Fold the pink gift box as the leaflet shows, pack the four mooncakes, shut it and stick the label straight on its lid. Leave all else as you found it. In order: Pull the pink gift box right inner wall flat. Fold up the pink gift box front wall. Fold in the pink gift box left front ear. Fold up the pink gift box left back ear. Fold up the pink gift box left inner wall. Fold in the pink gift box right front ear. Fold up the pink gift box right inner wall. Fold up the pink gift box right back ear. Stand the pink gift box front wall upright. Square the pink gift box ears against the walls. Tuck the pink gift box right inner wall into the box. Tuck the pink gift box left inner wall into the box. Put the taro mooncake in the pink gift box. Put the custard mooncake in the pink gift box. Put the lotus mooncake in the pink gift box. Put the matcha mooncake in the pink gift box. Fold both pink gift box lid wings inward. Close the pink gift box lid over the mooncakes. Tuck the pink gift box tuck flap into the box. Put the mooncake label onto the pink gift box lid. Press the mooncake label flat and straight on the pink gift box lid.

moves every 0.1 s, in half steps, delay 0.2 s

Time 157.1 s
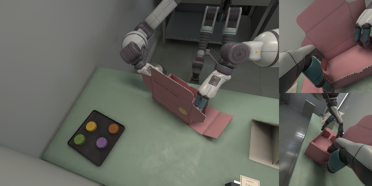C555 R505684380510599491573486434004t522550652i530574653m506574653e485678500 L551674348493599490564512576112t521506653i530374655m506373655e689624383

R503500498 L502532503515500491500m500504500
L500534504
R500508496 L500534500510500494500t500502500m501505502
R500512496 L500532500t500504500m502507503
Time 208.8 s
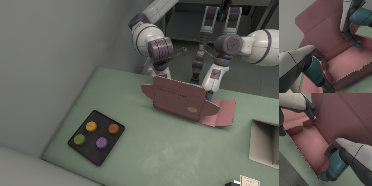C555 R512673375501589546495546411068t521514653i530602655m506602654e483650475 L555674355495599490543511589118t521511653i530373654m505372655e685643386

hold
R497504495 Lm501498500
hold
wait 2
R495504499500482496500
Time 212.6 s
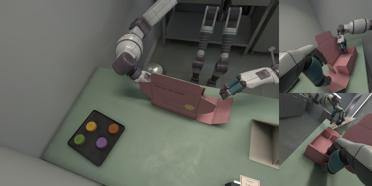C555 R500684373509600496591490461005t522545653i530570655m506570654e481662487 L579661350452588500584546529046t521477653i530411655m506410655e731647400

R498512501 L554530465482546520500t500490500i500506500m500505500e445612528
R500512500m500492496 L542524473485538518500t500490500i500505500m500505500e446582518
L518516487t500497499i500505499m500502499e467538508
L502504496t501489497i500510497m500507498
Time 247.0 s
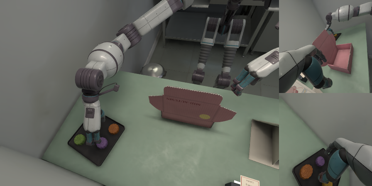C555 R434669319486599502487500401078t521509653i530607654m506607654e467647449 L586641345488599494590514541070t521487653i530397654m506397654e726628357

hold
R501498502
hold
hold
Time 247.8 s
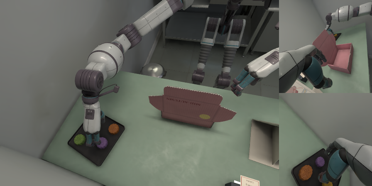C555 R433669318486599502487500401078t521509653i530607654m506607654e467647448 L586641345488599494590514541070t521487653i530397654m506397654e726628357

R495542477
R495544489
R498548497
R499546498
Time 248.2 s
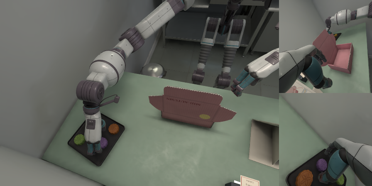C555 R432679311487599502487500401078t521509653i530607654m506607654e471648442 L586642344488599494590514541070t521487653i530397654m506397654e726628357

R500530500
hold
hold
Rt500504500i500498500m500498500
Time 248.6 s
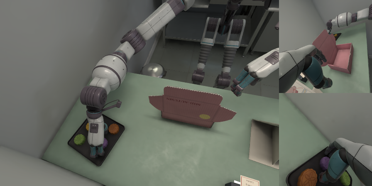C555 R432687311486599502487500401078t521509653i530607654m506607654e472652442 L586642344488599494590514541070t521487653i530397654m506397654e726628357

Rt500508500i500494500m500495500
hold
Rt500505500i500495500m500495500
Rt500504500i500495500m500495500
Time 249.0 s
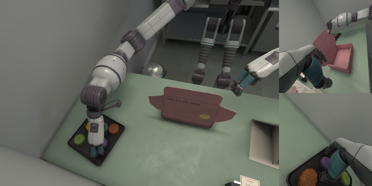C555 R432686311486599502487500401069t521514653i530603654m506603654e472652443 L586641344488599494590514541070t521487653i530397654m506397654e726628357

R500500500t500504500i500495500m500495500
Ri500495500m500495500
Rt500503500i500495500m500495500
Rt500503500i500495500m500495500
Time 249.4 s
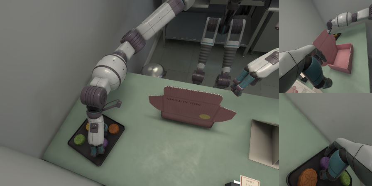C555 R432686311486599502487500401058t521519653i529597654m506597654e472652443 L586642344488599494590514541070t521487653i530397654m506397654e726628357

Rt500504500i500495500m500495500
Rt500504500i500495500m500495500
Rt500499500i500496500m500501500
Ri500495500m500501500
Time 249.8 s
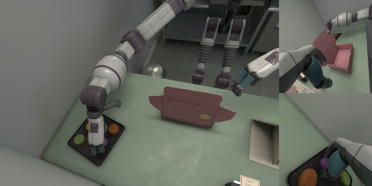C555 R432686311486599502487500401049t521522653i529590654m506592654e472652443 L586642344488599494590514541070t521487653i530397654m506397654e726628357

Rt500503500i500499500m500498500
Rt501509499i500498499m500496499
Rt501512499i500497499m500496499
Rt501510499i500496499
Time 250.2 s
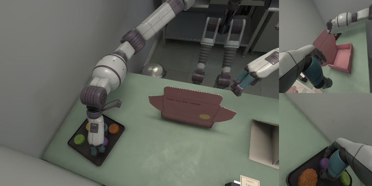C555 R432686311486599502487500401048t521521653i529588655m506591655e472652443 L586642344488599494590514541070t521487653i530397654m506397654e726628357

Rt500510499i500494499m500496499
Rt500509499
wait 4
R499498503
hold
hold
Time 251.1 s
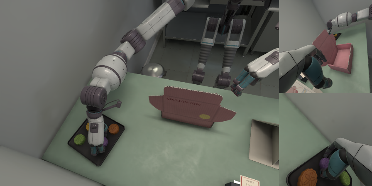C555 R432686311486599502487500401046t521523653i530588654m505591654e472652443 L586642344488599494590514541070t521487653i530397654m506397654e726628357

hold
R503454501
R506410506
R518386522e477460516
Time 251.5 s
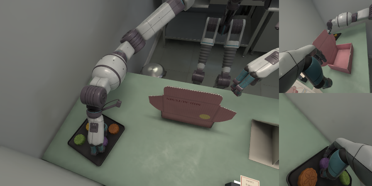C555 R432686311486599502487500401046t521523653i530588654m505591654e472652443 L586642344488599494590514541070t521487653i530397654m506397654e726628357

R535400542
R545416559
R553434568502496499500
R559456577502476499500
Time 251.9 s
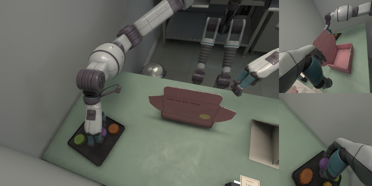C555 R437664317486599501487499401046t521523653i530588654m505591654e468646447 L586642344488599494590514541070t521487653i530397654m506397654e726628357

R563470581501454497500
R564484585501440497500
R564494585502436496500e478500575
R564500585502436496500
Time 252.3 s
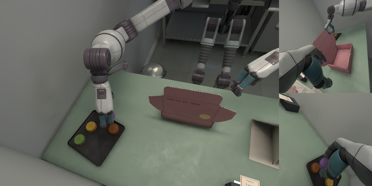C555 R450656333485599498509499400046t521523653i530588654m505591654e462646461 L586642344487599494590514541070t521487653i530397654m506397654e726628357

R565500584501436495500
R565502584501436495500
R563502584502436496500
R563500584502438496500
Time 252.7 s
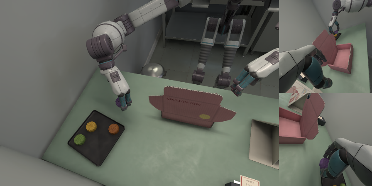C555 R463655350487599491552499414046t521523653i530588654m505591654e458646476 L586641344487599494590514541070t521487653i530397654m506397654e726628357

R567500579502438496500
R572500561502442496500
R581502540502448496500
R589502507503468498500e507510470
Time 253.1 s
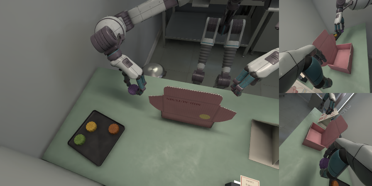C555 R477655367492599486583499445046t521523653i530588654m505591654e456647486 L586641344488599494590514541070t521487653i530397654m506397654e726628357

R598502480
R604500460503498498500
R609500452
R610500447
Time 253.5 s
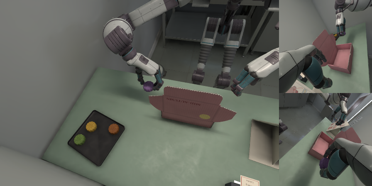C555 R496655368495599486592500461046t521523653i530588654m505591654e458649482 L586641344488599494590514541070t521487653i530397654m506397654e726628357

R612502446
R611508444
R607518442e536520422
R591536442
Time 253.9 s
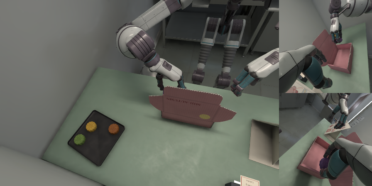C555 R519656357495599488592499462046t521523653i530588654m505591654e463654465 L586642344488599494590514541070t521487653i530397654m506397654e726628357

R570550446
R539538467
R512516488
hold
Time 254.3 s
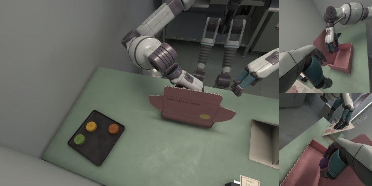C555 R537664345496599488592499462046t521523653i530588654m505591654e471659450 L586642344488599494590514541070t521487653i530397654m506397654e726628357

hold
hold
hold
hold
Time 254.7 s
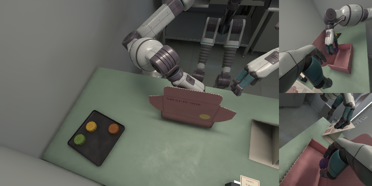C555 R537664345496599487592499462046t521523653i530588654m505591654e472660449 L586641345488599494590514541070t521487653i530397654m506397654e726628357

hold
R500500500
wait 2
R499520498
R499542498
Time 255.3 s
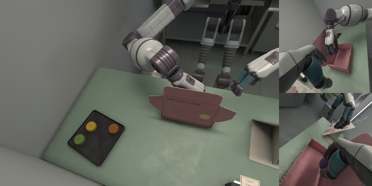C555 R537664344496599487592499462046t521523653i530588654m505591654e472660449 L586642344488599494590514541070t521487653i530397654m506397654e726628357

R499554498
R499552498
R499550498
R500550500
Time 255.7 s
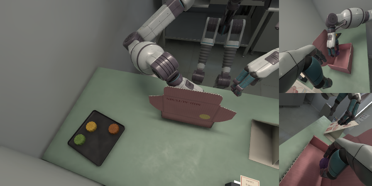C555 R537673344496599487592499462046t521523653i530588654m505591654e473663451 L586642344488599494590514541070t521487653i530397654m506397654e726628357

R500550500
R500548500t500507499i500496499m501497499
R500530500t500502500i500499500m500499500
Rt500499500i500501500m500501500
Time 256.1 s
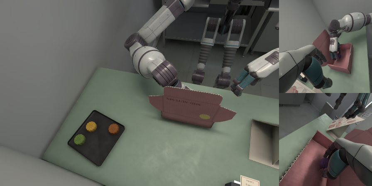C555 R537683344496599487592499462046t521523653i530588654m505591654e474668454 L586642344488599494590514541070t521487653i530397654m506397654e726628357

hold
Rt500499500i500501500m500501500
R500500500i500501500m500501500
Rt500497500i500503500m500503500
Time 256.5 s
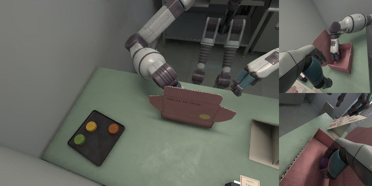C555 R537686344496599487592499462049t521522653i530589654m505592655e474669455 L586641344488599494590514541070t521487653i530397654m506397654e726628357

Rt500494500i500509500m500506500
Ri500509500m500507500
Ri500507500
hold
